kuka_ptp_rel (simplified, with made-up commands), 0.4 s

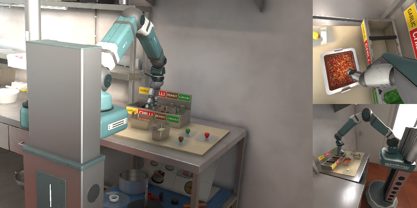R joints -7 47 83 50 -35, 590 58 911, -44 -40 -80, 60 53 -60, 0, tips 55 45 117, 21 49 122, 5 40 64. Torso joints 656. Base. Camera -958 -843 1395, 84 48 -25, 51 -86 5

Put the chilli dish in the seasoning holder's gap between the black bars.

PTP_REL {A1 4.51, A2 -5.15, A3 10.19, A4 -5.14, A5 26.75}
